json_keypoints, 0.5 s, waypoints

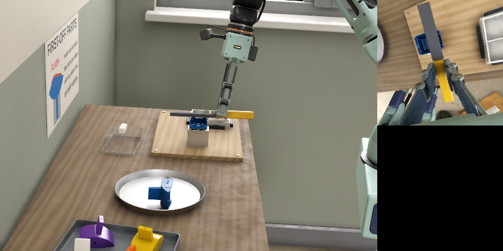R 417 -326 924, 11 24 -96, 18 -96 -22, 21. Base. Camera 215 1124 1427, 18 -92 -36, -98 -21 5
{"arm": {"points": [403.8, -354.8, 1039.4, 413.7, -306.1, 928.3, 421.0, -345.1, 919.3]}, "base": [0.0, 0.0, 0.000]}

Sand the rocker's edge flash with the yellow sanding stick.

{"arm": {"points": [397.6, -355.9, 1036.2, 409.4, -316.9, 922.9, 413.0, -336.4, 918.4]}, "base": [-0.2, -0.2, 0.000]}
